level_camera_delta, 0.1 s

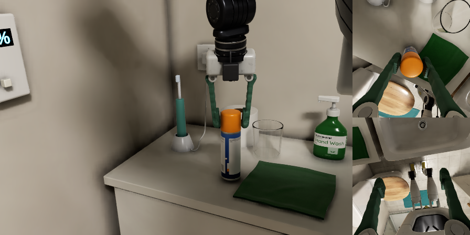R 508 17 373, 0 100 0, 87 0 -48, 124. L 111 258 705, 3 98 17, 99 0 -16, 46. Camera 408, -2 33 94, 100 6 0

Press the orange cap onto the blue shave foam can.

R500500501 L500501500500500500489
